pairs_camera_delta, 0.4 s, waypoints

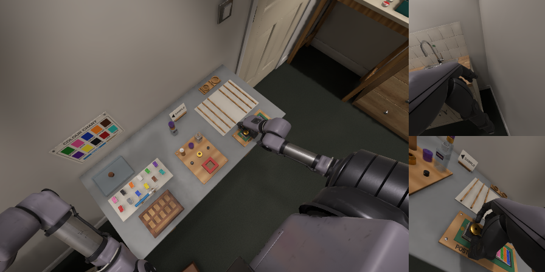R 213 -20 926, 1 36 93, -68 -68 27, 18, tips 15 23 108, 23 69 110, 5 43 74, -11 40 66, -27 37 59. L -526 281 483, -38 16 91, 61 -70 38, 96, tips 15 12 123, 26 -105 124, 5 -106 125, -16 -106 122, -40 -102 103. Base. Camera 887, 0 -36 -93

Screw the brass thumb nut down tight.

R: position x=-2 y=-1 z=+0 rotation rx=-0.3 ry=-11.1 rz=-26.9 grip=+1 thumb thumb_x=+0 thumb_y=+0 thumb_z=+0 index index_x=+0 index_y=+0 index_z=+0 middle middle_x=+0 middle_y=+0 middle_z=+0 ring ring_x=+0 ring_y=+0 ring_z=+0 little little_x=+0 little_y=+0 little_z=+0 | L: position x=+0 y=+0 z=+0 rotation rx=+0.0 ry=-0.1 rz=+0.0 | base forward=+0 left=+0 turn_left=+0.0
